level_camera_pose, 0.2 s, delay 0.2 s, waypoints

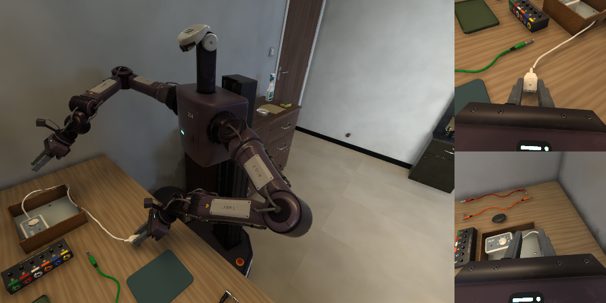R -682 493 650, -61 61 -51, -64 0 77, 30. L -272 652 481, -74 65 -18, -23 1 97, 25. Base. Camera 1462, 3 51 86, 100 -6 0
R330623412439561449436500577030 L432663370426565482477501597025 B500500500

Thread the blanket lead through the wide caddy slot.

R328623413436557448437500578030 L447663355425566492490501599000 B500500499
